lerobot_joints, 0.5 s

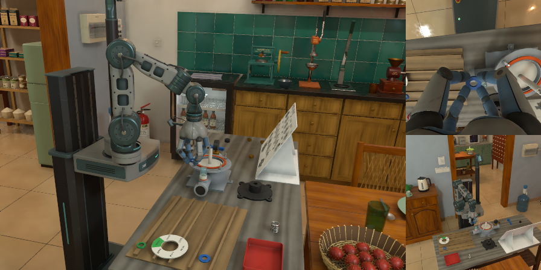R joints 51 -78 -8 134 0 55 -18, 390 -19 159, 0 -1 -100, 71 70 -1, 27, tips 0 -23 157, 24 0 157, 0 23 157, -22 0 157. Torso joints 581. Base. Camera 816 -1187 705, -30 89 -34, 94 33 3
{"j1.pos": 51.3, "j2.pos": -77.8, "j3.pos": -8.1, "j4.pos": 133.7, "j5.pos": 0.4, "j6.pos": 54.6, "j7.pos": -18.3, "grip.pos": 17, "thumb_x.pos": 0.0, "thumb_y.pos": -22.8, "thumb_z.pos": 156.6, "index_x.pos": 23.5, "index_y.pos": 0.0, "index_z.pos": 156.6, "middle_x.pos": 0.0, "middle_y.pos": 23.0, "middle_z.pos": 156.5, "ring_x.pos": -22.3, "ring_y.pos": 0.0, "ring_z.pos": 156.8, "t1.pos": 581.3, "forward.pos": 0.0, "left.pos": 0.0, "turn_left.pos": 0.0}

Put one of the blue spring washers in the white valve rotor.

{"j1.pos": 35.8, "j2.pos": -78.3, "j3.pos": -2.8, "j4.pos": 123.2, "j5.pos": 0.0, "j6.pos": 59.8, "j7.pos": -0.8, "grip.pos": 7, "thumb_x.pos": 0.0, "thumb_y.pos": -10.8, "thumb_z.pos": 151.5, "index_x.pos": 4.6, "index_y.pos": 0.0, "index_z.pos": 147.6, "middle_x.pos": 0.0, "middle_y.pos": 4.2, "middle_z.pos": 146.7, "ring_x.pos": -2.6, "ring_y.pos": 0.0, "ring_z.pos": 146.9, "t1.pos": 581.3, "forward.pos": 0.0, "left.pos": 0.0, "turn_left.pos": 0.0}
